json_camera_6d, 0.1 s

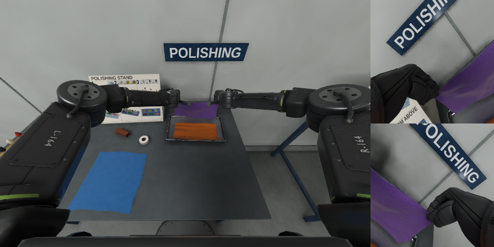R 178 -125 721, 1 37 93, 3 -93 37, 0, tips 13 35 103, 17 47 104, 3 47 105, -10 43 102, -24 45 92. L -44 -129 725, 1 37 93, -3 93 -37, 1, tips 12 -33 104, 19 -44 106, 4 -51 104, -11 -42 103, -23 -43 92. Base. Head 0 48. Camera 625, 0 -67 -75
{"right": {"position": [0.178, -0.125, 0.721], "rotation": [-1.000, -0.019, 0.023, 0.026, -0.929, 0.368], "gripper": 0.000, "thumb": [0.013, 0.035, 0.103], "index": [0.017, 0.047, 0.104], "middle": [0.003, 0.047, 0.105], "ring": [-0.010, 0.043, 0.102], "little": [-0.024, 0.045, 0.092]}, "left": {"position": [-0.044, -0.129, 0.725], "rotation": [0.999, 0.023, -0.022, -0.030, 0.929, -0.369], "gripper": 0.001, "thumb": [0.012, -0.033, 0.104], "index": [0.019, -0.044, 0.106], "middle": [0.004, -0.051, 0.104], "ring": [-0.011, -0.042, 0.103], "little": [-0.023, -0.043, 0.092]}, "base": [0.000, 0.000, 0.000], "head": [-0.001, 0.838]}

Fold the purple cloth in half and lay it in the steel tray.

{"right": {"position": [0.179, -0.126, 0.733], "rotation": [-1.000, -0.019, 0.023, 0.026, -0.930, 0.368], "gripper": 0.000, "thumb": [0.014, 0.041, 0.101], "index": [0.018, 0.043, 0.104], "middle": [0.003, 0.046, 0.104], "ring": [-0.011, 0.043, 0.102], "little": [-0.024, 0.045, 0.092]}, "left": {"position": [-0.044, -0.119, 0.735], "rotation": [0.999, 0.023, -0.022, -0.029, 0.929, -0.369], "gripper": 0.000, "thumb": [0.014, -0.045, 0.100], "index": [0.016, -0.033, 0.102], "middle": [0.004, -0.052, 0.104], "ring": [-0.011, -0.043, 0.103], "little": [-0.023, -0.044, 0.092]}, "base": [0.000, 0.000, 0.000], "head": [-0.002, 0.837]}
